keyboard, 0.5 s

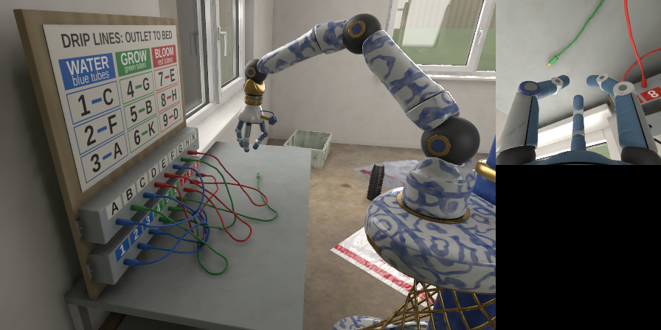R 3 381 1031, -9 100 1, -94 -8 -32, 32, tips 0 -24 146, 20 12 147, -21 12 146. Base. Camera 529, 0 40 92, 100 0 0

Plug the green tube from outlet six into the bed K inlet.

> d30 f60 w35 k2 e16 l4 x1
